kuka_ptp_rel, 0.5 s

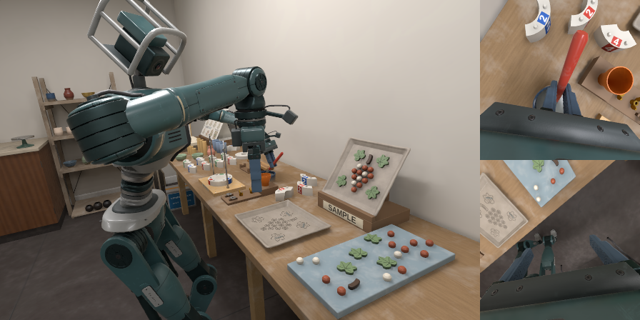R joints 117 73 -102 120 -76 98 -132, 364 -313 312, 0 0 -100, 0 -100 0, 110. L joints 69 75 -88 81 104 -54 -46, 481 458 97, 27 -26 -93, -70 -72 0, 13. Torso joints 431. Base. Camera 348 -926 528, -2 96 -27, 100 0 -8

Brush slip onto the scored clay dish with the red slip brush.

R: PTP_REL {A1 -0.01, A2 -0.12, A3 -0.01, A4 -0.10, A5 0.02, A6 0.00, A7 0.01}
L: PTP_REL {A1 7.96, A2 0.03, A3 1.43, A4 17.53, A5 -12.47, A6 -8.59, A7 30.33}
L: GRIP(0.0)
